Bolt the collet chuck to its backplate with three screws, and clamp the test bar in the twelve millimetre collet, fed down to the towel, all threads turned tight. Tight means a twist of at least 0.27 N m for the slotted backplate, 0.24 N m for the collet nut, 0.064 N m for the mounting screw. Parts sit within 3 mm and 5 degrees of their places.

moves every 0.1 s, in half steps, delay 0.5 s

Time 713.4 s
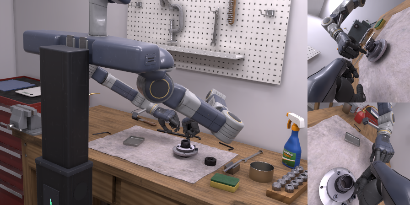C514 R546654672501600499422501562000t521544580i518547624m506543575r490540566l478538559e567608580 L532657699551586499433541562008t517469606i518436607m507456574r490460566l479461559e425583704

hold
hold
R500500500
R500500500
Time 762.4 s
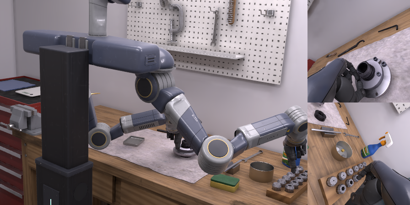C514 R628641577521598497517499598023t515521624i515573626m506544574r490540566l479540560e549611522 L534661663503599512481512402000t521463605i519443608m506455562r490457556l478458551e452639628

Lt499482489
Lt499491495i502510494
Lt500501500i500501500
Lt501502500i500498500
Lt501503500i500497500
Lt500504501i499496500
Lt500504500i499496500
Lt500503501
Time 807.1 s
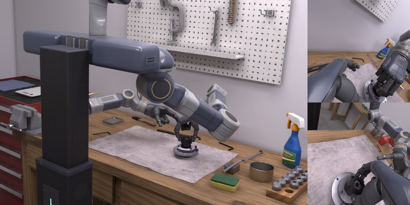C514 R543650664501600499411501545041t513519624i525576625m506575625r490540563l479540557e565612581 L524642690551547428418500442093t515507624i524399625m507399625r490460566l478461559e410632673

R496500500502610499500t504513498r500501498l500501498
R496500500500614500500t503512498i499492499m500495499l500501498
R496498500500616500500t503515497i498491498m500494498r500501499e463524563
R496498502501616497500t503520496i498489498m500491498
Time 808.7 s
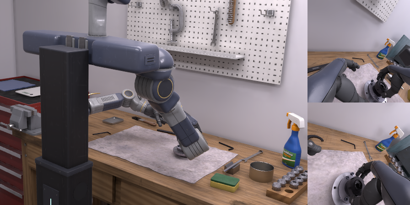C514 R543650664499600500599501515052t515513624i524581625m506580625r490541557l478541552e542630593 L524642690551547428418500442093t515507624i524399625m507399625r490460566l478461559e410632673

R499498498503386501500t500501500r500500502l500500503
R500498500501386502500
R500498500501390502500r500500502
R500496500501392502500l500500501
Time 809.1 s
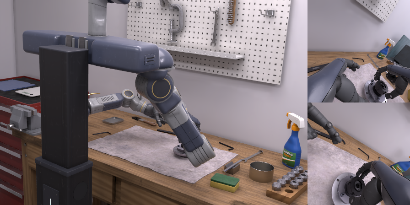C514 R543651664500600499573500568053t515512624i524581625m506581625r490540563l479540555e546631580 L524642690551547428418500442093t515507624i524399625m507399625r490460566l478461559e410632673

R500496500502392504500
R499496498502390504500
R499496498503386501500
R498496501501386502500
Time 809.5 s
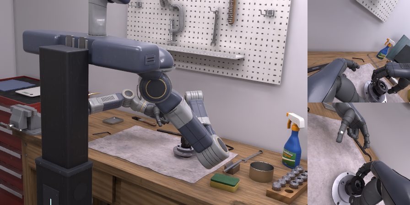C514 R543651664501600499496501600053t515513624i523581625m507581625r490540565l479539559e554626566 L524642690551547428418500442093t515507624i524399625m507399625r490460566l478461559e410632673

R496498502501386502500e509440607
R496498502501386502500t500505500i500495500m500495500
R499498498500386500500
R497496499500430500500t500505500i500495500m500495500
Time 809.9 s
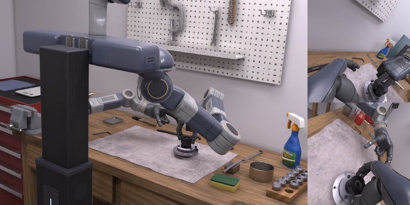C514 R543651663500600499423501564053t515513624i523581625m507581625r490540566l478539560e564615572 L524642690551547428418500442093t515507624i524399625m507399625r490460566l478461559e410632673

R497498499500522500500t500504500i500498500m500498500e505506485
R500502496499590498500t501520496i499491499m499491498r500501498l501500498
R501500493500612500500t503535490i498483497m499485495r500500497e516552396
R501500493502616499500t506540486i498480495m499482493l501500497
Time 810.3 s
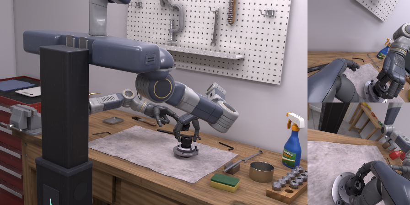C514 R543651664499600500402499482048t515515625i523578625m507578625r490540566l478539560e565603594 L524642690551547428418500442093t515507624i524399625m507399625r490460566l478461559e410632673

R498500496500616500500t507536488i499481495m500483494r500500497
R497500499500614500500i499480495m500482494r500500497l500500498e481548411
R497500499502610499500t508531491i498483497m500484496r500500497l500500498
R495500498502606499500t507526494i498486498m499487497r499500497l500500498
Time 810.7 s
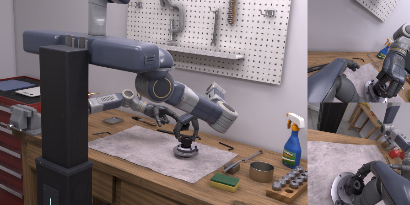C514 R543651664500600499400500506042t513518624i523576625m506575625r491540565l479539558e565604594 L524642690551547428418500442093t515507624i524399625m507399625r490460566l478461559e410632673

R495500498502606499500t507521495i498489498m499490497r499500497l500501498
R496500500502606499500t505514498i499492499m500493499r500501497l500501498
R494500502502610499500t505511498i499493499m500495499l500501498
R494500502500614500500l500501498
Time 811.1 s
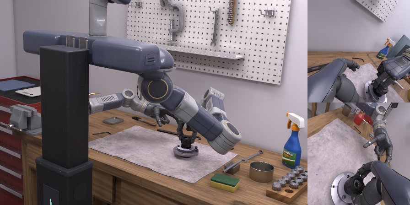C514 R543651664500600499439501579040t512520624i524575625m506575625r491540561l479539556e564615572 L524642690551547428418500442093t515507624i524399625m507399625r490460566l478461559e410632673

R494500502502616499500t504515498i499492499m500494499r499501499e463526573
R496500502502616499500t503514498i499493499m500495499
R496498502502616499500t501505500i500498500m500499500r500500501e470498603
R496498502501608497500t500499500i500501500m500501500r501499501l500499501
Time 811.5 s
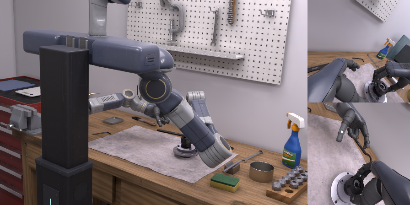C514 R544651663500600500514500599042t514518624i524576625m506574625r490540558l479540553e556624565 L525642690551547428418500442093t515507624i524399625m507399625r490460566l478461559e410632673

R497498503501568497500t501498500i500503500m500503500
Rt502498500i500504500m500504500
Rt501497500i500505500m500504500
R500498496500502500500i500503500m500504500r499500503l501499502
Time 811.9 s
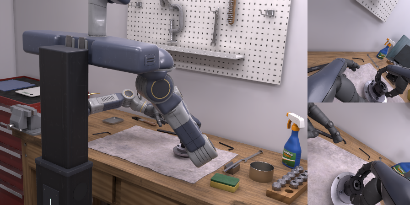C514 R543651663499600500585501553042t514517624i523575625m506574625r490541557l478541551e547631579 L524642690551547428418500442093t515507624i524399625m507399625r490460566l478461559e410632673

Rt501499500r499500504l501498503
Rm501501500r500499504l501499505
R499498498500492500500r500500502
R499498498500452500500r500500502l500500503e517504456
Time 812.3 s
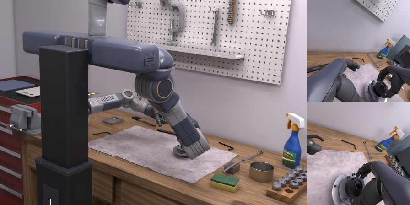C514 R543651664500600500599500515049t514514625i523579625m506578625r491540558l478540552e543630592 L524642690551547428418500442093t515507624i524399625m507399625r490460566l478461559e410632673

R498500496502408499500r500500502
R498500496502388499500t500501500r500500502l500500502e530504399
R498498496500386500500r500500502
R498498496501386502500e537480420
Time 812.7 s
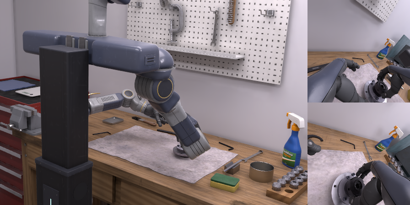C514 R543651664500600500599500517053t515512625i523581625m506581625r490540562l479539557e543630592 L524642690551547428418500442093t515507624i524399625m507399625r490460566l478461559e410632673

R497498499503386501500
R500498500503390501500
R500498500501394502500
R500496500501396502500
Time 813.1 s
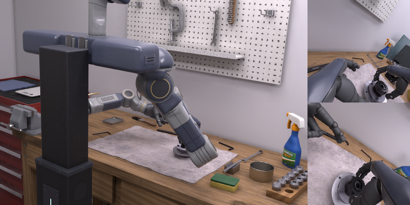C514 R543651663501600499559500581053t515513625i523581625m507581625r490540565l479539559e549630573 L524641690551547428418500442093t515507624i524399625m507399625r490460566l478461559e410632673

R500496500501396502500
R499496498501392502500
R497496499502388504500
R498498501501386502500
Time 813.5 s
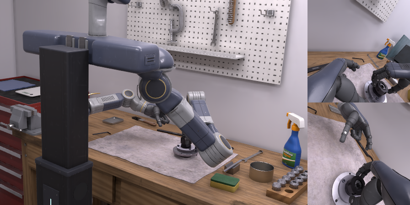C514 R543651663501600499489501599053t515513625i523581625m507581625r490540566l479539560e557624565 L524642690551547428418500442093t515507624i524399625m507399625r490460566l478461559e410632673

R498498501500386500500i500499500m500499500e501444610
R497498499500386500500t500505500i500495500m500495500
R497498499500388500500
R497498499500448500500t500505500i500495500m500495500e487472553
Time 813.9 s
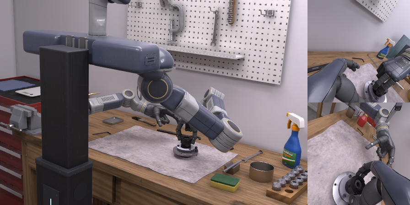C514 R543651663500600499420501560053t515513625i523581625m507581625r490540566l479539560e565613573 L524642690551547428418500442093t515507624i524399625m507399625r490460566l478461559e410632673

R499498498500540500500t500501500i500499500m500499500
R502500495500596500500t501517497i499492499m499493498r500501499l500501498e521540414
R501500493500614500500t504533491i499485497m499486495r500500497l501500497
R500500496502616499500t505541486i498480495m499481493l501500497
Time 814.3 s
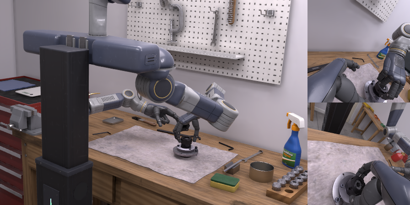C514 R543651663500600500402500478048t515515625i523578626m507578625r490540566l479539560e565602595 L524642690551547428418500442093t515507624i524399625m507399625r490460566l478461559e410632673

R499500498502616499500t505538487r500500497l501500497e492550400
R498500501500612500500i498479495m500479493r500500497
R497500499500606500500t505534489i498481496m500481494r500500497l500500498
R497500499502602499500t504529492i498485497m500484496r500500497l500500498
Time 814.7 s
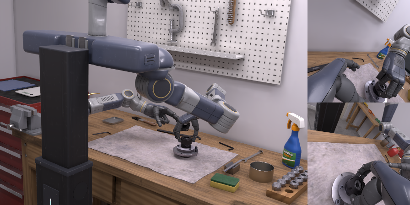C514 R543651664500600499400500509043t514518624i524576625m506576625r490540565l479539558e566603592 L524642690551547428418500442093t515507624i524399625m507399625r490460566l478461559e410632673

R497500499502600499500t504523495i498487498m500487497l500501498
R497500499502600499500t504518497i498490499m501490498r500501498l500501498
R498500501499604498500t503515497i498491499m501491498r500501498l500501498
R498500501499608498500t502512498i499493499m500493498
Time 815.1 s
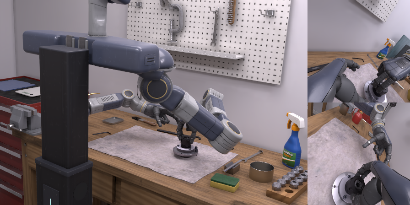C514 R543651663500600499442500581041t514519624i524575625m506576625r490540561l479539555e565614571 L524642690551547428418500442093t515507624i524399625m507399625r490460566l478461559e410632673

R500500500499612498500t502514498m500492498r499501499l500501499e462526572
R499500498499614498500t502514498m500493499
R499500498499616498500t501506500i499498500m500497500r500501500e469502603
R499500498499610498500t500500499i500501500m500501500r501499501l500499501
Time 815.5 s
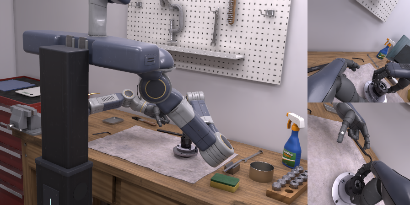C514 R543651663499600500514500599043t515518625i524575626m506576625r491540558l479540552e557623564 L524642690551547428418500442093t515507624i524399625m507399625r490460566l478461559e410632673

R497498499499572498500t500499500i500503500m500503500
R497498499499528498500t501498500i500504500m500504500
Rt501497500i500504500m500504500
Rt500497500i500503500r499500503l500500502
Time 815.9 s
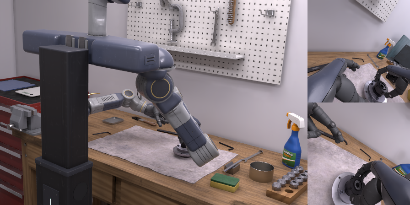C514 R543651663499600500584500555043t515517625i524575626m506576626r490541557l478541551e548630578 L524642690551547428418500442093t515507624i524399625m507399625r490460566l478461559e410631673

R500498496500494500500t500498500m500501500
R501500497500456500500r500499503l501499505e519500462
R502500499498410501500t500501500r500501504l500500503
R500498496498390501500t500501500r500500504l500500503e534502402
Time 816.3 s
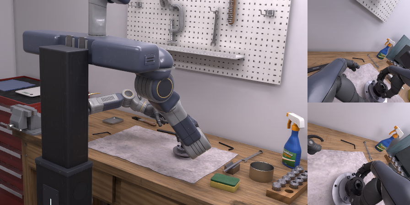C514 R543651664500600500599499514049t515514625i524579626m506579626r491540558l478540552e543629592 L524642690551547428418500442093t515507624i524399625m507399625r490460566l478461559e410632673

R498498494501386502500r500501503l500500502
R498498496501384502500r500500502e537480416
R497498499503386501500r500500502
R500498500503392501500l501500501
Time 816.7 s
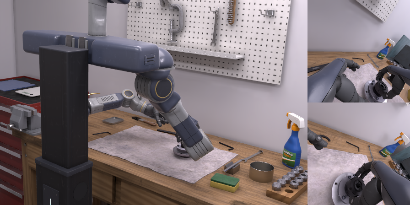C514 R543651664500600500593500537054t515512624i524581626m506581626r490540561l479539556e545629589 L524642690551547428418500442093t515507624i524399625m507399625r490460566l478461559e410632673

R500498500503396501500
R502496499501398502500
R502496499501398502500
R498496501501394502500
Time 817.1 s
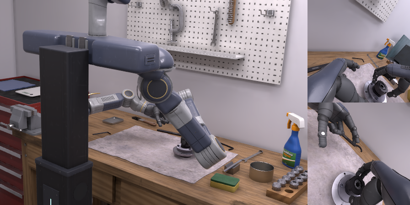C514 R543651663500600499532501595053t515513624i524581626m506581626r490540565l478539558e553627569 L524642690551547428418500442093t515507624i524399625m507399625r490460566l478461559e410632673

R497498499501390502500
R497498499501388502500
R498496501501386502500e502446607
R498496501500384500500t500505500i500495500m500494500
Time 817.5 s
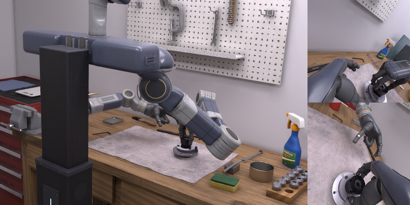C514 R543651663501600499455501589053t515513624i524581626m506581626r490540566l479539559e562617566 L524642690551547428418500442093t515507624i524399625m507399625r490460566l478461559e410632673

R497498499500386500500
R497500497500430500500t500505500i500495500m500498500e482466568
R499500498500520500500t499500500i500499500m500501500
R500500496499590498500t500513498i499493499m500493498r500500499l500500499
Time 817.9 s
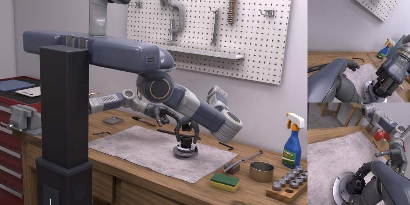C514 R543651663500600500403500525053t515513624i524581626m506581626r490540566l479539559e567608581 L524642690551547428418500442093t515507624i524399625m507399625r490460566l478461559e410632673

R502500495500614500500t502529493i498486497m500485495r500500497l500500497e518548396
R501500497502616499500t505541486i497479495m499479493
R499500498502614499500t506539487r500500497l500500498
R499498498502612499500i497478495m500479493r500500497l500500498e487542410
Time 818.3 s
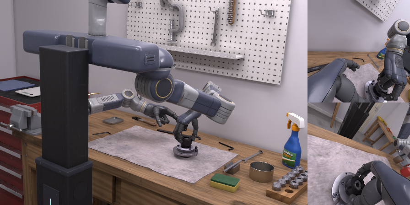C514 R542651664500600500406500466046t516516625i524577626m506578626r490540566l479539559e564598602 L524642690551547428418500442093t515507624i524399625m507399625r490460566l478461559e410632673

R500498500502606499500t506535489i498480495m500480494l501501498
R500498500502602499500t504530491i498483496m500483495r500500497l501501498
R499498498502600499500t503525493i498486497m500486496r500500497l500501498
R499498498500600500500t502519496i498489498m501490498l500500498
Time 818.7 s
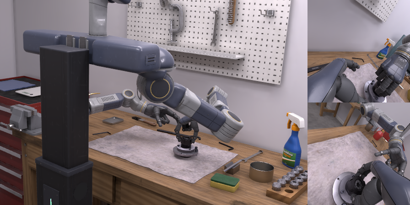C514 R543651663500600499412501547042t514519624i524576625m505576625r490540564l479540557e567607581 L524642689551547428418500442093t515507624i524399625m507399625r490460566l478461559e410632673

R499500498500604500500t502516497i499490499m501491498r499501497l500500498
R500498500500608500500t502515497m500491498l500501498
R502498499499610498500t502516497e463532569
R502500499499612498500t502517497r500501499
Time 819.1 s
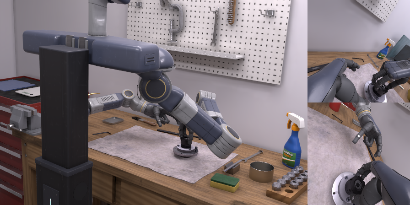C514 R543651663500600500472500596042t515518624i524576625m505576625r491540560l479541554e563616565 L524642690551547428418500442093t515507624i524399625m507399625r490460566l478461559e410632673

R501498497499616498500t500508499i499496499m500496499e468506602
R499498498499614498500t499500500i500501500m500501500r500500501l500499501
R499498498499580498500t500499500i500502500m500503500r500499501
R499498498499534498500t501498500i500504500m500504500
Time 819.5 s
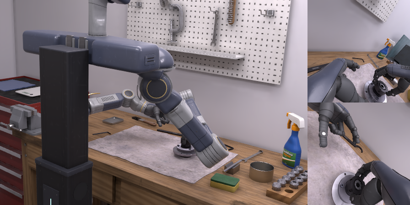C514 R543651663499600500558501581043t516517624i525576626m506576626r490541557l478542551e552628572 L524642690551547428418500442093t515507624i524399625m507399625r490460566l478461559e410632673

Rt501497500i500505500m500504500
Rt501497500r500500502l500500502
Ri499502500r500500504l500500503
Rt499500500i499500500r500499504l500499502
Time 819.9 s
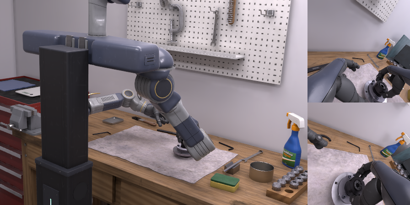C514 R543651664500600500597500522046t514515624i525576626m506576626r490541557l478541552e546629588 L524642690551547428418500442093t515507624i524399625m507399625r490460566l478461559e410632673

Rt500501500r500500505l501498503
R497500499r500500504l501498503
R499500498t500501500r500501503l501499503
Rr500500502
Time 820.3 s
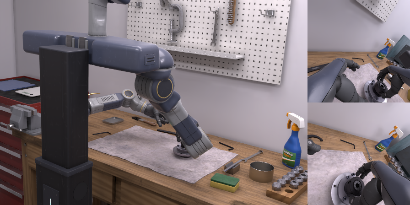C514 R543651663500600500599500514054t515512625i525581626m506581626r490540559l478541553e544628592 L524642690551547428418500442093t515507624i524399625m507399625r490460566l478461559e410632673

Rl500500501
R499500498l500500501
R499500498500486500500
R497498499500442500500l500501501e525500451
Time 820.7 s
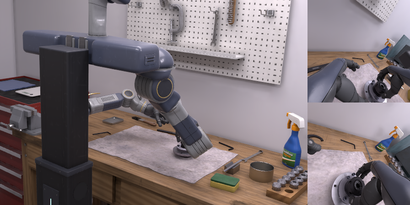C514 R543651664500600500599500515053t515512625i524581626m506581626r490540565l479538557e544628592 L524642690551547428418500442093t515507624i524399625m507399625r490460566l478461559e410632673

R497498497501402502500
R498498496501388502500e536496403
R498498496500386500500
R499498498500386500500e542470423
R497498499501388502500
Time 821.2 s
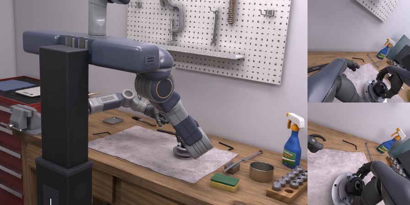C514 R543651664500600500597500525053t515513625i524581626m506581626r490540566l479538559e545628591 L524642690551547428418500442093t515507624i524399625m507399625r490460566l478461559e410632673

R499498498503392501500
R500496500503398501500
R502496499501402502500
R500496500501400502500
